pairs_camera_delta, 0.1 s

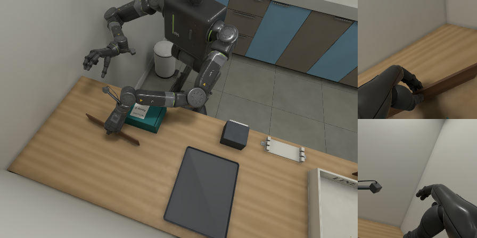R -397 -227 889, -38 93 -1, -30 -13 -94, 88, tips 15 -5 124, 24 98 125, 7 98 125, -10 40 66, -21 39 60. L -337 44 937, -29 37 88, 43 -77 47, 0, tips 15 -39 124, 24 -54 125, 6 -55 125, -10 -42 56, -22 -41 51. Base. Camera 1772, 7 -48 -87

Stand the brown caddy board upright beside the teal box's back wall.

R: position x=+0 y=+0 z=+0 grip=+1 thumb thumb_x=+0 thumb_y=+0 thumb_z=+0 index index_x=+0 index_y=+0 index_z=+0 middle middle_x=+0 middle_y=+0 middle_z=+0 ring ring_x=+0 ring_y=+0 ring_z=+0 little little_x=+0 little_y=+0 little_z=+0 | L: position x=-1 y=+2 z=+3 grip=+1 thumb thumb_x=+3 thumb_y=-25 thumb_z=-11 index index_x=-2 index_y=+13 index_z=-6 middle middle_x=-1 middle_y=+11 middle_z=-6 ring ring_x=-1 ring_y=+0 ring_z=+1 little little_x=+1 little_y=+0 little_z=+0 | base forward=+0 left=+0 turn_left=+0.0
